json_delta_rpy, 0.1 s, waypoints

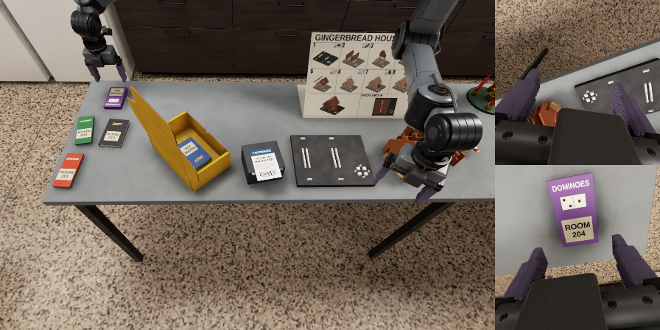R 290 -660 947, 0 0 -100, 55 -84 0, 87. L 283 367 1077, 0 0 -100, 0 -100 0, 94. Base. Camera 775 211 1678, -48 -26 -83, -52 85 3

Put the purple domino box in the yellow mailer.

{"right": {"position": {"x": 11.2, "y": 5.6, "z": -21.1}}, "left": {"position": {"x": 0.0, "y": 0.0, "z": 0.1}}, "base": {"forward": 0.3, "left": 0.3, "turn_left": 0.0}}
